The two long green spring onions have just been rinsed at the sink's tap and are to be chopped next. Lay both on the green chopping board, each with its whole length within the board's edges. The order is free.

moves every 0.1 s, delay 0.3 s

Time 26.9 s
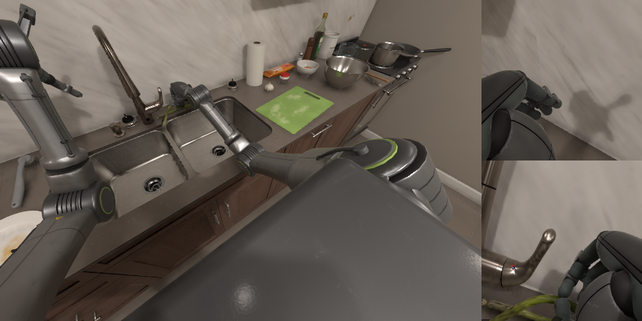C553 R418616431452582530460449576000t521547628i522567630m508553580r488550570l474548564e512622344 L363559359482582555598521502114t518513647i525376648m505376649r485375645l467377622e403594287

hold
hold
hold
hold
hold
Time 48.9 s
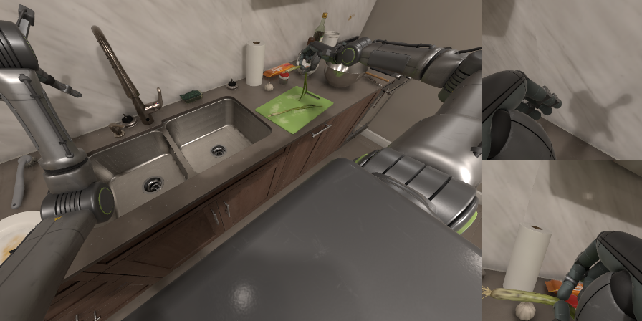C553 R573586456461584537485455588000t520544629i522563631m508553579r488550570l475549564e635542337 L362559359482582555598521502114t518513647i525376648m505376649r485375645l467377622e401594286

R473546491489501493500r500501498
R460547491494501496500m500500499
R455546491
R456542492
R460538492i501494497
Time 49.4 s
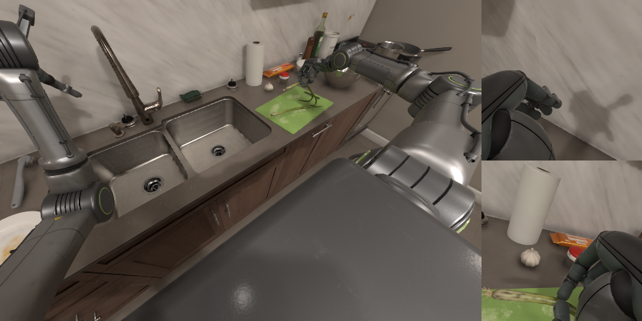C553 R574605453474595517485478596000t521544629i522563631m508554576r488551567l474550561e632558340 L362559359481582555598521502114t518513647i525376648m505376649r485375645l467377622e401594286

R466533493t500506497
R473529494t501504498i501496498m500500501r500500501l501500501
R477527495m500499502r500499502l501499502
R480525496m500499503r500499503
R483521497t500504498l501499502
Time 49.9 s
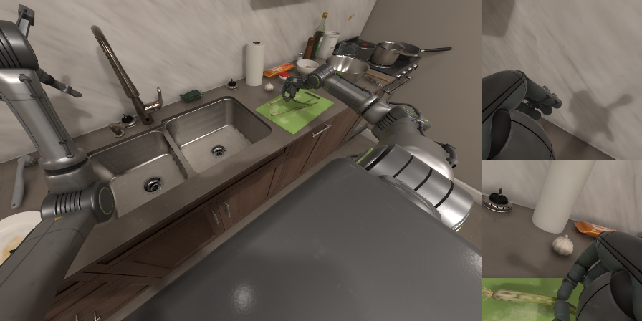C553 R558623451475595516485479597000t520544629i522563631m508554575r488551567l474550561e623582344 L362559359481582555598521502114t518513647i525376648m505376649r485375645l467377622e402594286

R488516497m499500502
R493509497
Rr500499501
Rm500500501
hold
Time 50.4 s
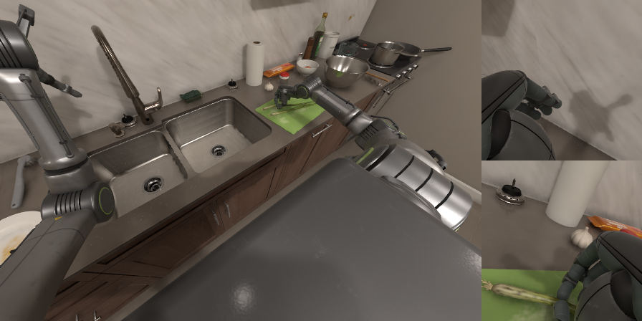C553 R550633450475595516485479597000t521544629i522563631m508553578r488550570l475548563e616594344 L362559359481582555598521502114t518513647i525376648m505376649r485375645l467377622e402594286

hold
hold
hold
hold
R499498499
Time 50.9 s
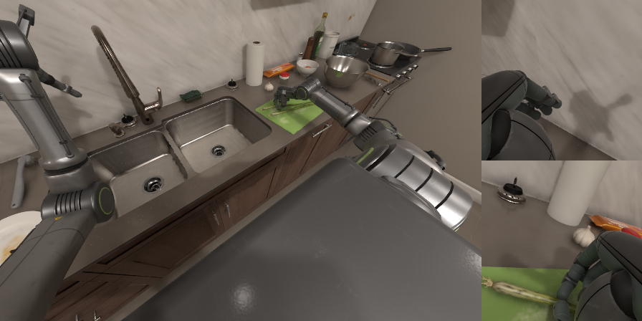C553 R550634450475595517485479597000t521544629i522563631m507553579r488549571l475548564e615596344 L362559359482582555598521502114t518513647i525376648m505376649r485375645l467377622e402594286

hold
hold
R500499498
hold
hold
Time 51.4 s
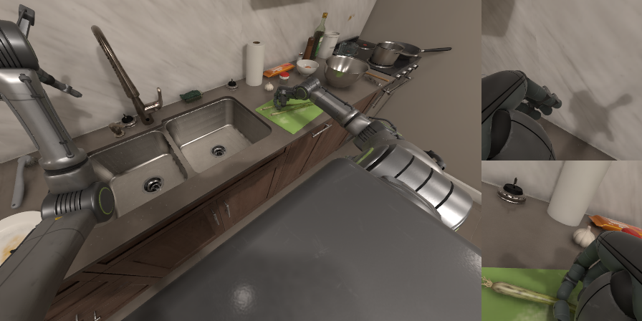C553 R550634450475595517485479597000t521544629i522563631m507553579r488549571l475548564e615596344 L362559359482582555598521502114t518513647i525376648m505376649r485375645l467377622e402594286

Rt500503498i500497497m500500501l500500501
Rt500500499i500502498m500499504r500500502l501499503
Rt500496499i499507499m500499506r500499506l500499505
Rt500495500i499509500m500501505r500500505
Ri499507500m500501504l500500503
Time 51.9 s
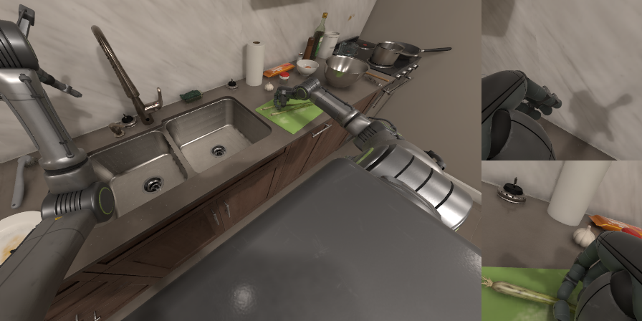C553 R550634450475595517485479597000t521544628i522564630m507552580r488549571l475548564e615596344 L362559359482582555598521502114t518513647i525376648m505376649r485375645l467377622e402594286

Rm500500503r500500502l500500502
hold
Rl500499501
R500495499t500498500i499502500m500500501r500499501
R500490498t500495500i499505500
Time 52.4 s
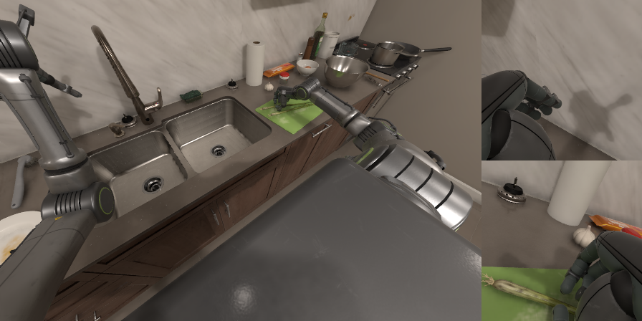C553 R550634450475595516485479597006t520539628i521573630m508552587r489549577l474547570e615596344 L362559359482582555598521502114t518513647i525376648m505376649r485375645l467377622e402594286

R500481498t500498500i499503500
R501472498t500496500i499504500
R506463499t499493501i499506500
R512456499t499490501i499509500
R518452498t499491502i499508500
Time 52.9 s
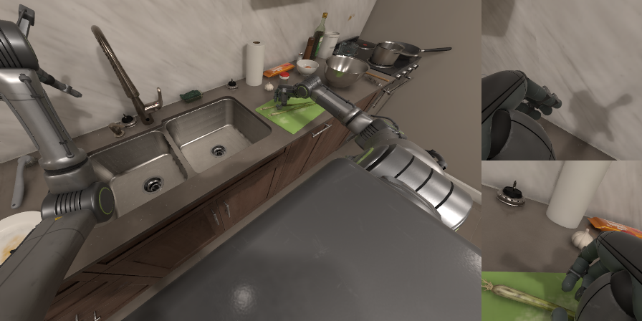C553 R550630450475595517485479597011t520535628i521577630m508552589r489548578l474546571e616594344 L362559359482582555598521502114t518513647i525376648m505376649r485375645l467377622e402594286

R522452498t500495499
R523455498
R520460498
R516468498
R512477498
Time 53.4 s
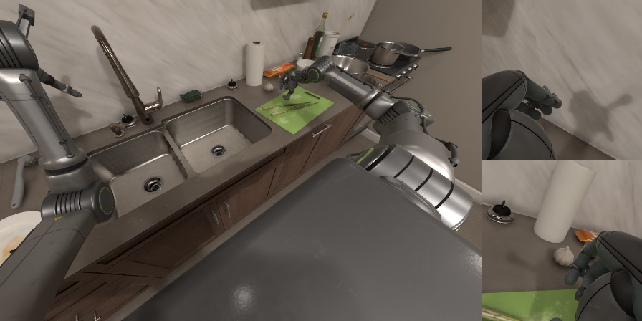C553 R556612450475595517485479597028t519524629i519587630m508552589r489548578l474546571e623578345 L362559359482582555598521502114t518513647i525376648m505376649r485375645l467377622e402594286

R508485498
hold
hold
hold
R500498498
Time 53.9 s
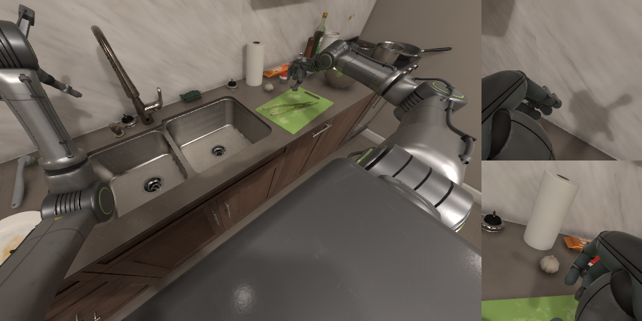C553 R562602450475595517485479597028t520524628i519587630m508552589r489548578l474546571e628564344 L362559359482582555598521502114t518513647i525376648m505376649r485375645l467377622e402594286

hold
hold
hold
hold
hold
